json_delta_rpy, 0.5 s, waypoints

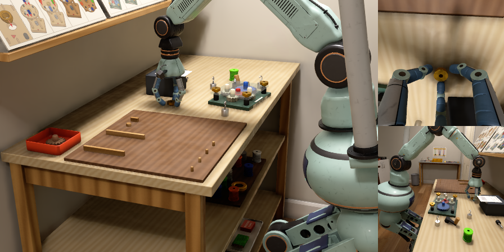R 509 -141 16, 0 0 -100, 87 -49 0, 40, tips 0 -28 146, 24 14 146, -24 14 147. Base. Camera -100 1387 554, 32 -88 -36, -94 -33 -1

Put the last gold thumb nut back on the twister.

{"arm": {"position": {"x": 0.0, "y": 0.1, "z": 0.3}, "grip": 0.17, "thumb": {"thumb_x": 0.0, "thumb_y": 8.7, "thumb_z": 0.0}, "index": {"index_x": -6.4, "index_y": -3.2, "index_z": 0.1}, "middle": {"middle_x": 8.1, "middle_y": -4.8, "middle_z": -0.9}}, "base": {"forward": -0.1, "left": 0.1, "turn_left": 0.0}}
